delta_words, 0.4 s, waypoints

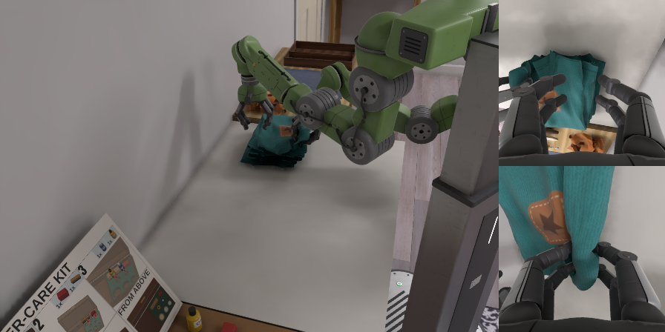R 136 833 1356, -40 91 8, 90 41 -17, 11, tips 19 -14 145, 18 12 145, -18 10 145, -18 -12 145. L -16 762 1347, 7 100 -2, -98 7 19, 47, tips 18 31 146, 18 -32 146, -18 -32 146, -18 31 146. Base. Camera 916, -3 57 82, 100 5 0

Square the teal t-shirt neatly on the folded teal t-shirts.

R left 1 down 1 tipaway 0 open 22t500491501i500510502m500512502r500490502 L right 16 down 13 away 8 tipaway 0 close 28t500486500i500514500m500515500r500486500 B500500500
